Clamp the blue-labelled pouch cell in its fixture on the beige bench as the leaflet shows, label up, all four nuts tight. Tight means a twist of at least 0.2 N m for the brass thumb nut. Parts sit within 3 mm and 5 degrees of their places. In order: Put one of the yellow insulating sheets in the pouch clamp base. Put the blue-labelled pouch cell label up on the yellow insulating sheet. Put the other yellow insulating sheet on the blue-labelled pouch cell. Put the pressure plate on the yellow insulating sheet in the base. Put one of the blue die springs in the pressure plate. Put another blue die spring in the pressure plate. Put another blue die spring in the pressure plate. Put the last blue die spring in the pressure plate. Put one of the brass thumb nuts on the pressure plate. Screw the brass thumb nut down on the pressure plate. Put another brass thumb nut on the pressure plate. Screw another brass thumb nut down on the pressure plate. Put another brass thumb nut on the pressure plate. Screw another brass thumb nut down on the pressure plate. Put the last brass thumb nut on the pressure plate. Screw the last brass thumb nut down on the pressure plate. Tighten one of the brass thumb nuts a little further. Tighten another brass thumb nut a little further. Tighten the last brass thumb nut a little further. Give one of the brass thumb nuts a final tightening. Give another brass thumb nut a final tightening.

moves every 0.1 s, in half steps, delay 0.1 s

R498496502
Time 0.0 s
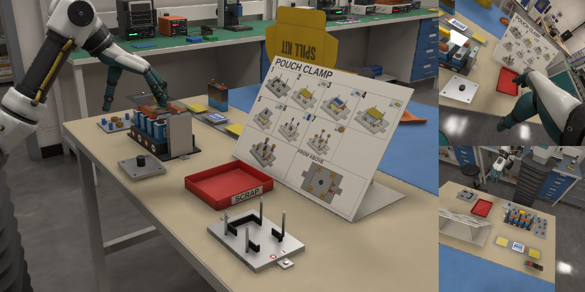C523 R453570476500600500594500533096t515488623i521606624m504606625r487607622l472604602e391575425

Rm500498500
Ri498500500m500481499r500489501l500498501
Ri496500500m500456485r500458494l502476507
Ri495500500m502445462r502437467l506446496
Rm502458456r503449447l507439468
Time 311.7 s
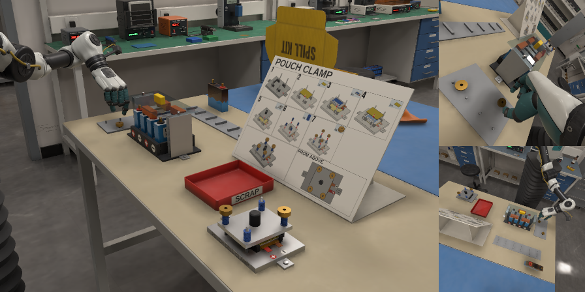C523 R419610586500600500576500435024t515520625i515574625m506544575r490540566l479539560e365557530

hold
hold
R496512498
R494528496
R496536496
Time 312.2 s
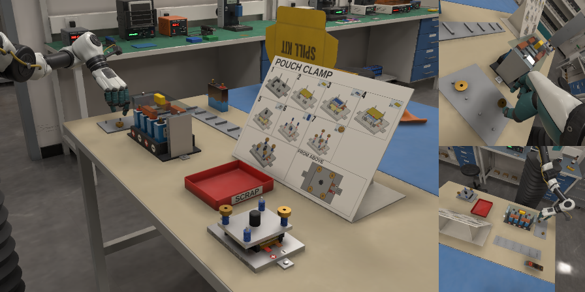C523 R419612586500600500576500435024t515520625i515574625m506544575r490540566l479539560e366558530

R496532496
R498528498
R498522498
R498510498
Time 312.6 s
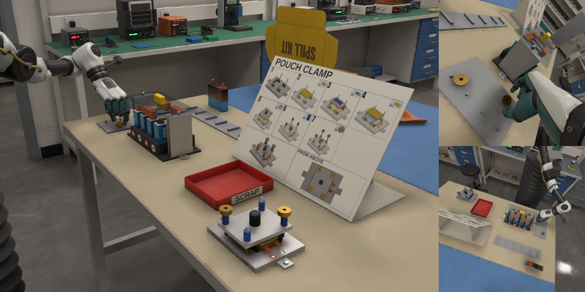C523 R419620586500600500576500435024t515520625i515574625m506544575r490540566l479539560e367557530

hold
hold
Rt500505500i500495500
hold
R498498500t500505500i500495500
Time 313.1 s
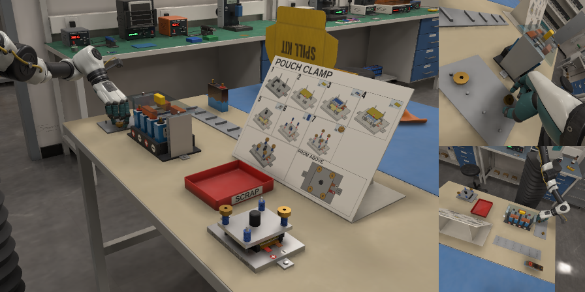C523 R419621586500600500576500435021t515522625i515572625m506544575r490540566l479539560e367557530

Rt500505500i500495500
Rt500504500i500495500
Rt500505500i500495500
Rt500505500i500495500
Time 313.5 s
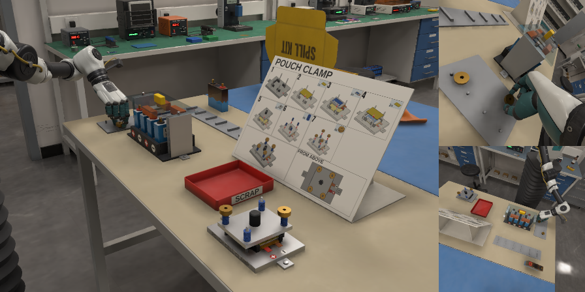C523 R419621586500600500576500435012t515527625i515566626m506544575r490540566l479539560e367557531

Rt500502499i500497499
Rt501506498i501493498m500500498r500500498l500501498
Rt501509497i501491497m500500497r500500497l501500497
R496492498i501492498m500500497l501500497
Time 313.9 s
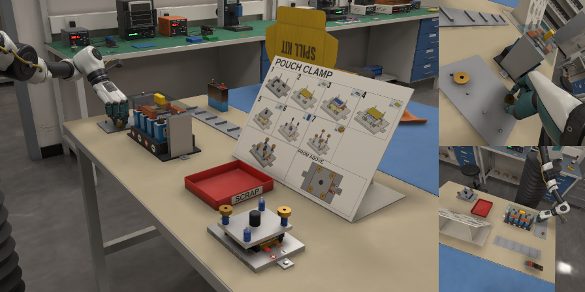C523 R419621586500600500576500435010t515528624i515564625m506544573r490540564l479539558e367557531

R496472498i501492498m500500497r500500497l501500497
R498448500m500500497r500500497
R500416500m500500497l500500498
R502392496500498500500m500500497r500500497l500500498
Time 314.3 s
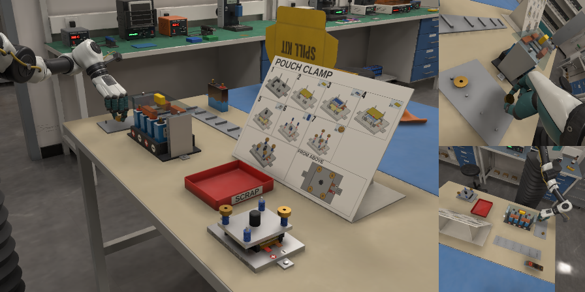C523 R419611586500600500576500435010t515529624i515565625m506544569r491540561l479539555e365558530

R515384489502496500500
R533388481502492498500t500508498m500500497r500501497l500501498
R560402469504486496500
R579422459505480494500m500500497l500501498
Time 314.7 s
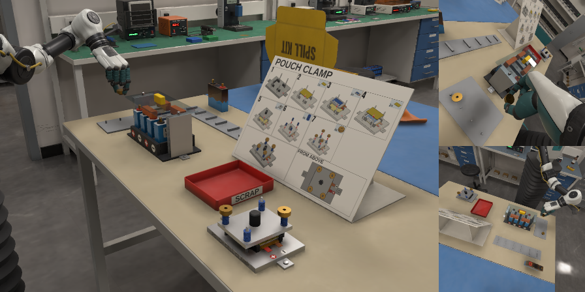C523 R424590583501600502579501439010t515529624i515565625m506544566r491540558l479540553e366559529

R596446450505478494500m500500497r499501499
R602464446507476493500
R604474441507476493500
R599478438507478493500m500501499r500501499l500501499
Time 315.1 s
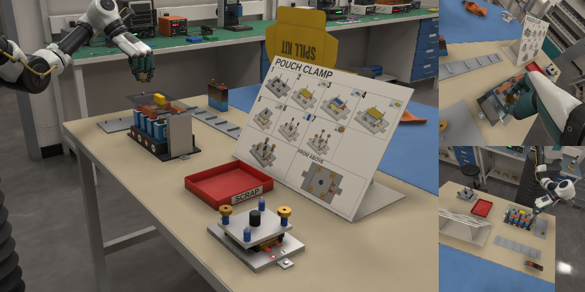C523 R449580571505600508589500455010t515529624i515565625m507544563r490541557l479541552e381565519

R597482432506482496500
R592486424502486498500
R583490415500490498500
R577492409498496498500
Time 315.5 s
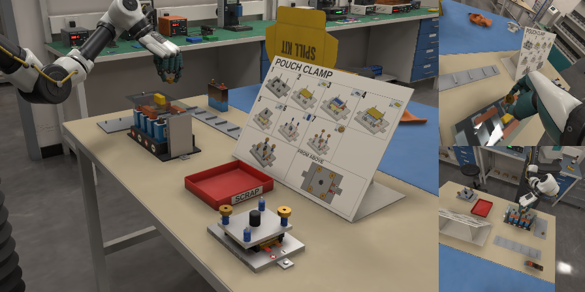C523 R469578555505599511594499465011t515529624i515565625m507545562r490542556l478541551e397567503

R572496404494500498500
R566500398492504499500
R558502397490510501500
R554504395488512501500
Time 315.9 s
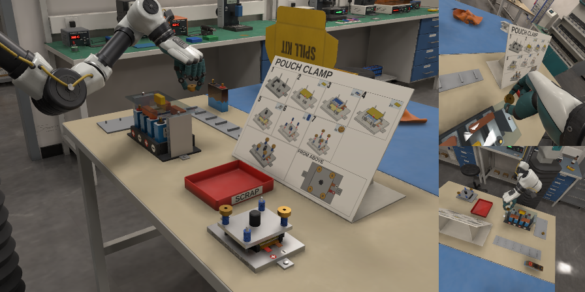C523 R484578533505600506593497463011t515529624i515565625m507545562r490542556l478541551e411566484

R552506393486514501500
R549508390486516503500
R547508388486518503500
R545510390486518503500
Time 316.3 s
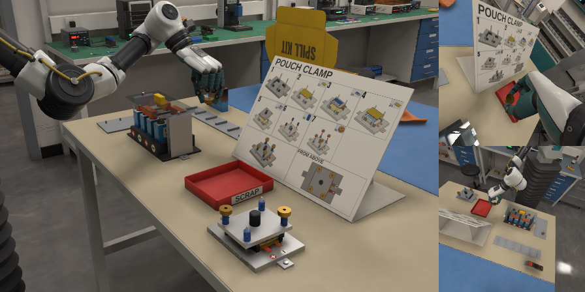C523 R496581509503600495588495453011t515529624i515565625m507545562r490542556l478541551e420559467

R545512390490518503500
R545514388492520503500
R543514388494522502500
R541516388496524502500
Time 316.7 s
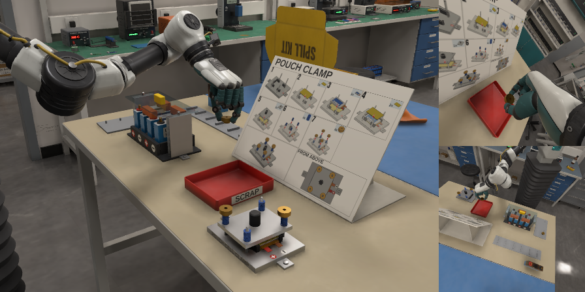C523 R506585485499599489580494441011t515529624i515565625m507545562r490542556l478541551e425550451

R539520386500526502500
R537524387504530500500
R533528387508532497500
R529532387510536495500
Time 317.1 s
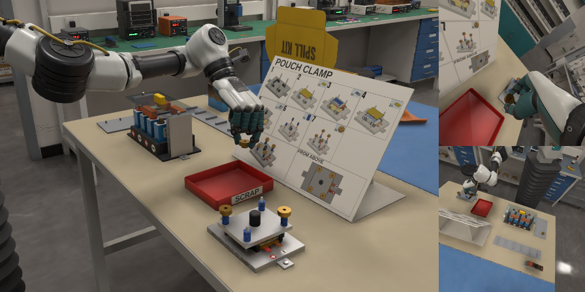C523 R513590464496600491568496427011t515529624i515565625m507545562r490542556l478541551e428542444

R524536396509534493500
R519542408509530493500
R509540439506520496500
R502536470504512496500
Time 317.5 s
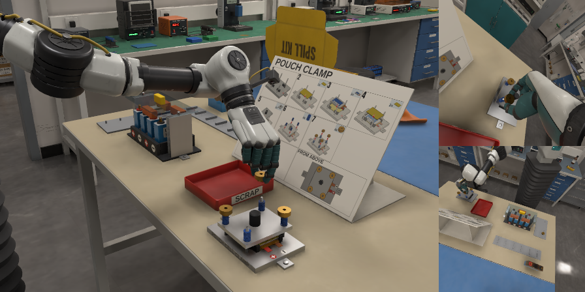C523 R520600441499600500548500412011t515529624i515565625m507545562r490542556l478541551e428541443

R495520492
hold
R494494502498500500500
hold
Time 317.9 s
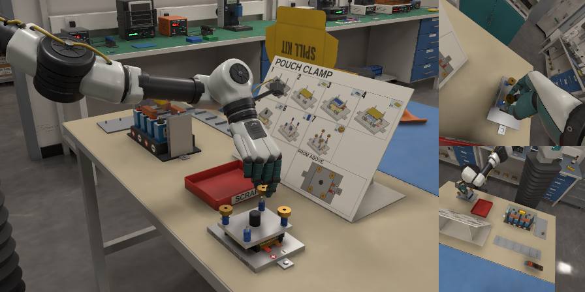C523 R520604440500600500546500411011t515529624i515565625m507545562r490542556l478541551e428543445

hold
hold
hold
R492494501
R490494501
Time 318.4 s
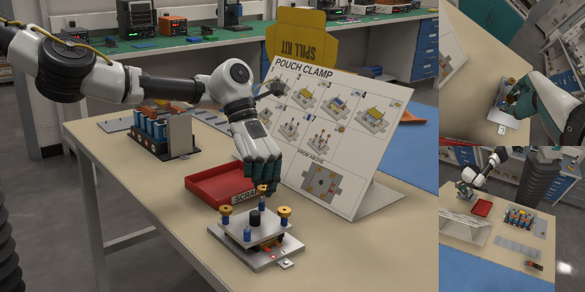C523 R520604440500600500546500411011t515529624i515565625m507545562r490542556l478541551e428543445

R492494501
hold
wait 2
R494498502
R494500504
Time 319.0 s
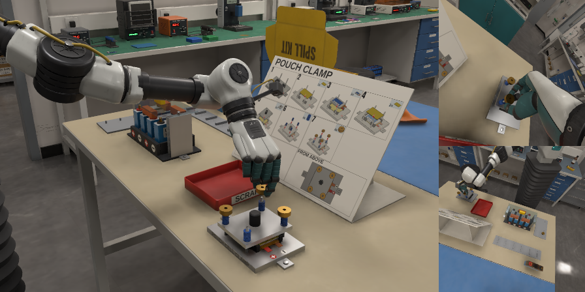C523 R519604441500600500546500411011t515529624i515565625m507545562r490542556l478541551e428543445

R494502502
R494504500
R494506500
R496504500500500498500
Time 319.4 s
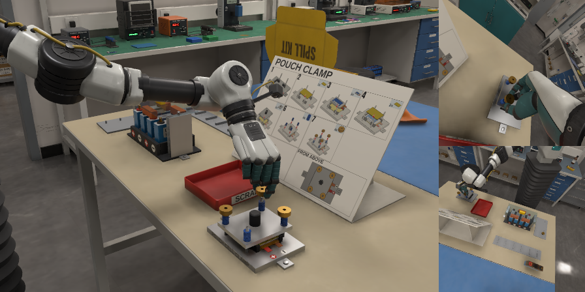C523 R519605441500600500546500411011t515529624i515565625m507545562r490542556l478541551e428544447

R496504500
R494504500
hold
R494496500
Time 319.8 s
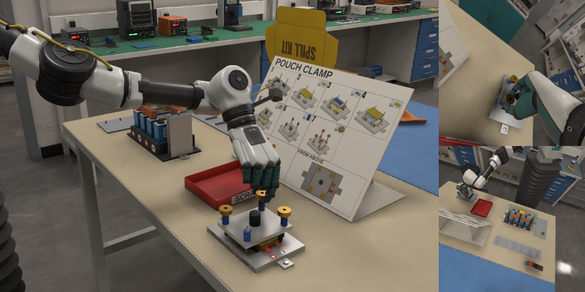C523 R520607441500600500546500411011t514529624i515565625m507545562r490542556l478541551e427545448

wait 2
Rt501504499i501496499m500500501r500500501l500500501
Rt500496500i500504500m500500502r500499502l500499502
Rt498495500i501505500m500500503r500499503
Rt493497500i507503500l501499502
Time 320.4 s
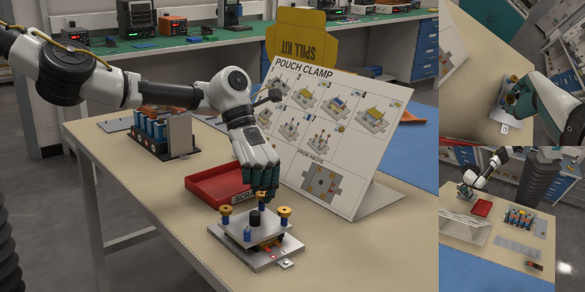C523 R519607441500600500546500411013t514527624i515566625m507545564r490541558l478541552e427545448

Rt487502500i512498500m500500502r500500502
Rt485507500i514493500m500499502r500500502l501500501
Rt490509500i509492500l500500501
Rt498509500i502492499m500500502l500500501
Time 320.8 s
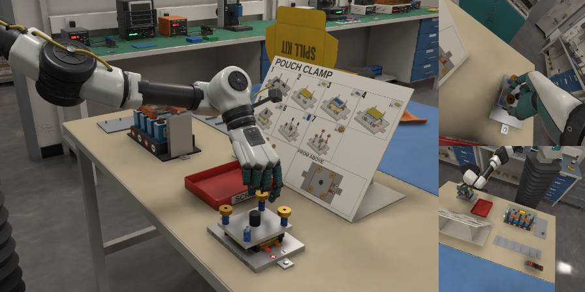C523 R519607441500600500546500411010t500529624i529564625m507544567r490541560l479540554e427545448

Rt506510499i496490498r500500501l500500501
Rt509510499i494490498
Rt509506500i495493499r500500501
Rt509505500i496494498
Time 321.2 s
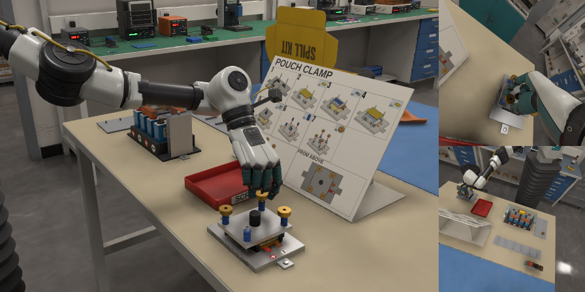C523 R519607441500600500546500411001t500536624i528558625m507545568r490541561l478540555e427545448

Rt509505499i495494497m500500501l500500501
Rt510505499i495494497
Rt511506498i494494497
Rt511507498i494494497
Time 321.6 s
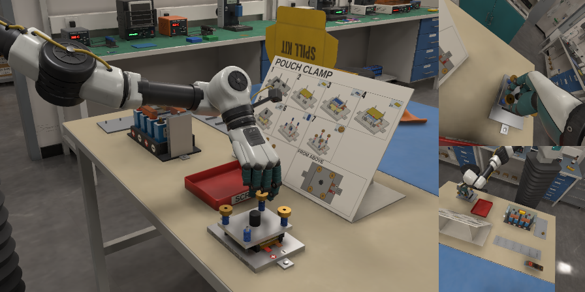C523 R520607441500600500546500411006t504532624i525561626m507545569r490541562l478540556e427545448

Rt511508497i494493497
Rt510509497i495492497
Ri496491497r500500501
Rt503499500i497501500
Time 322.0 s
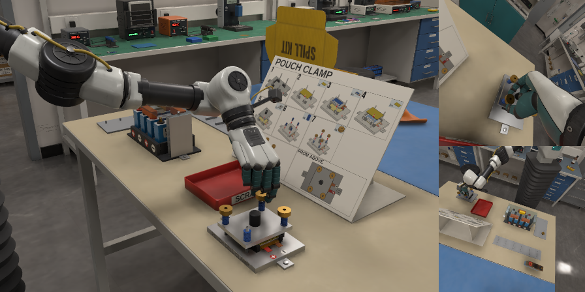C523 R519608441500600500546500411010t512529624i517564625m507545569r490541562l478540556e427545448

Rt502496500i499504500
Rt501496500i501505500
Rt496497500i504503500
Rt490501500i510499500
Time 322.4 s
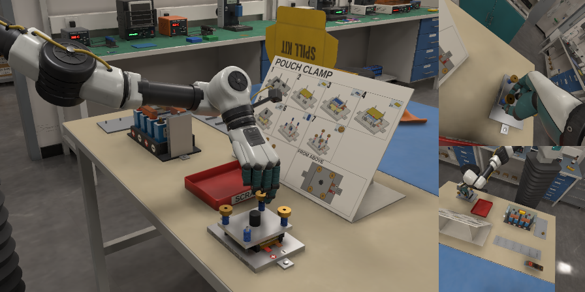C523 R519607441500600500546500411016t514525624i516568625m507545569r490541563l478540556e427545448

Rt485505500i513495500
Rt487508500i512493500
Rt494509499i505492499
Rt503510499i499491498
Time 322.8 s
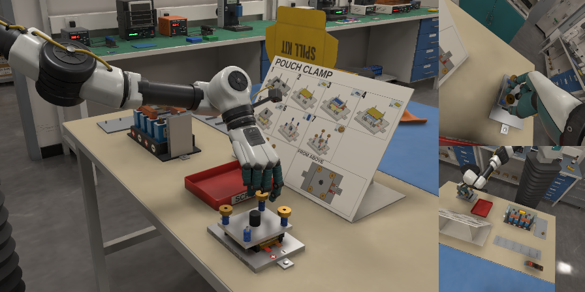C523 R519607441500600500546500411009t498530625i530563626m507545569r490541563l478540556e427545448

Rt508511499i494489498
Rt510506500i495492499
Ri495494499
hold
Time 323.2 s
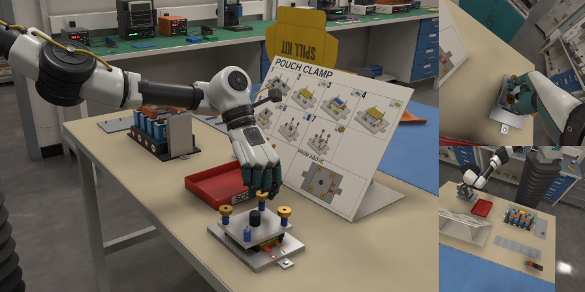C523 R519607441500600500546500411001t501535624i528558626m507545569r490541563l478540556e427545448

Rt510505499i495494497
Rt510506498i494494497
Rt511506498i493494497
Rt511507497i494493497
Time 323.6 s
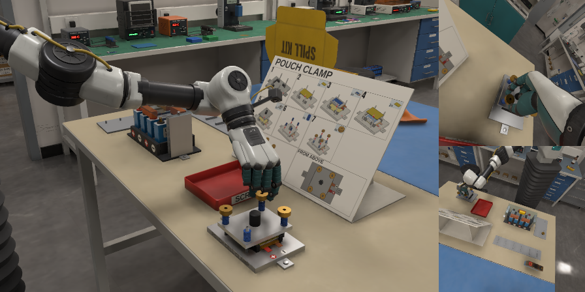C523 R519607441500600500546500411007t505531624i524562626m507545569r490541563l478540556e427545448

Rt511508497i495492497
Ri496491497
Rt504500500i497501500
Rt502497500i499503500
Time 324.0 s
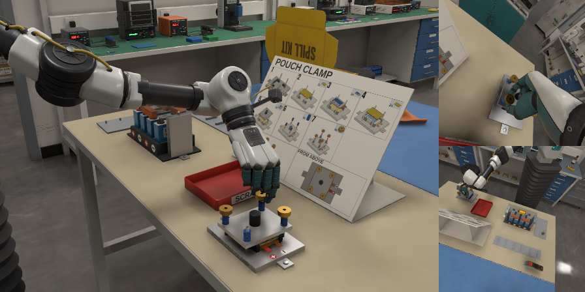C523 R519607441500600500546500411011t513529624i516564625m507545569r490541563l478540556e427545448

Rt501496500i500505500
Rt498497500i502504500
Rt492499500i507501500
Rt487504500i513496500
